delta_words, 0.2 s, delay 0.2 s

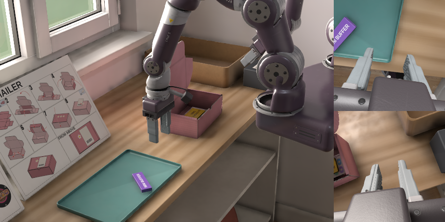R 275 706 1863, -50 74 44, 66 -1 75, 30. L -37 769 1438, 0 100 2, 54 -2 84, 52. Base. Camera 877, -1 44 90, 100 2 0

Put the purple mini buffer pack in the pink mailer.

R right 0 tipaway 0 L left 45 down 13 near 109 tipnear 1 cw 34 B500500500
